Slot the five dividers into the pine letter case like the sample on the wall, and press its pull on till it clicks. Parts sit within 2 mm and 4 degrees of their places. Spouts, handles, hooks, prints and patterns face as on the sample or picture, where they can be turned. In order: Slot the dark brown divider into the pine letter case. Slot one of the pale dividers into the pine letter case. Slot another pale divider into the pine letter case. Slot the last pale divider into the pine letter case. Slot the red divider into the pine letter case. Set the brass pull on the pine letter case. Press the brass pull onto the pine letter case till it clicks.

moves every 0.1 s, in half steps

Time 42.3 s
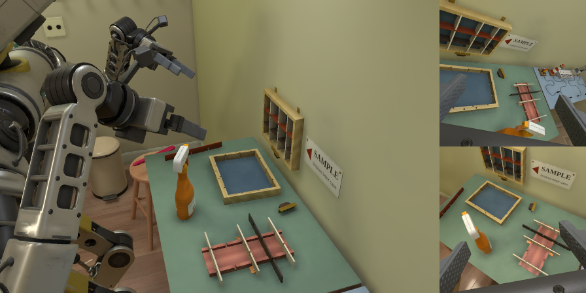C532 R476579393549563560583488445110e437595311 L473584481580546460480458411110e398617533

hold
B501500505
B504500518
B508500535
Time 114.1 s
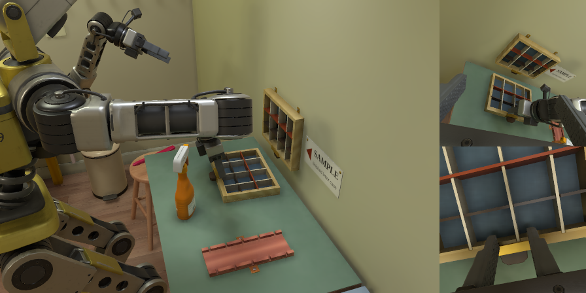C532 R494659470521598505522500402036e501578403 L456584516589545491512459410110e368617539

R499548498
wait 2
R499540498
R499530498
R499508498
R499482498500500500524
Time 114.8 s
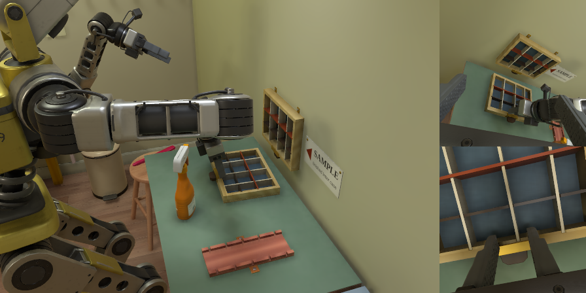C532 R494659470521598504522500402036e501578403 L457584516589546491512459410110e368617540

R502454499502500493500e503466495
R504436501503500484500
R506440500505500477500
R509450501507500470500
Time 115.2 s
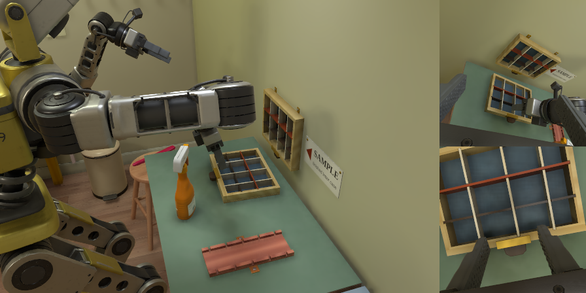C532 R495647470530595507522500402060e502571402 L457584517589546491512458410110e369617540

R509470501506500467500
R507488502506500467500
R507494502506500467500
R507494502506500467500
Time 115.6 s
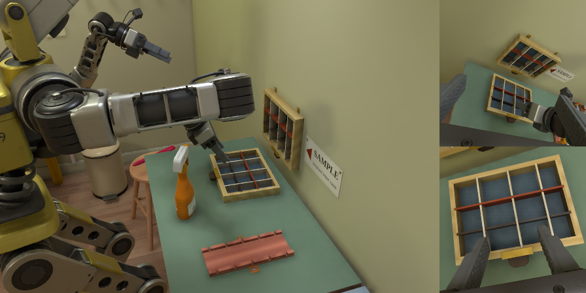C532 R497643470553584512522500402060e501569406 L457584516589546491512458410110e369617540

R505496503507500470500
R504498501505500475500
R502498499503500482500
R502500499501500491500
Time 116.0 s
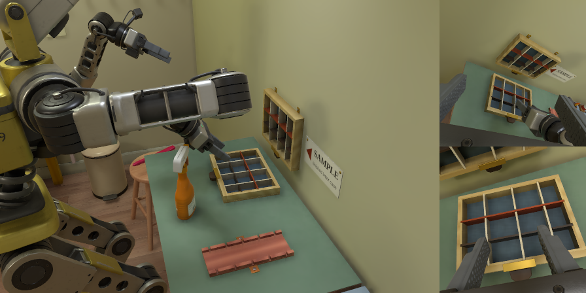C532 R497642470568572515522500402060e500570411 L457584516589546491512458410110e369617540

hold
hold
R500500500
hold
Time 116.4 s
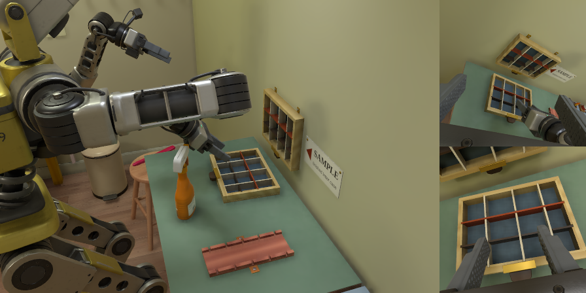C532 R498642470569571516522500402060e500570411 L457584516589546491512458410110e369617540

hold
hold
hold
hold
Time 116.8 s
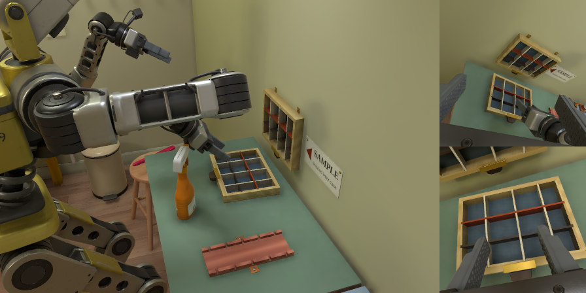C532 R498642470569571516522500402060e500570411 L457584516589546491512458410110e369617540

done
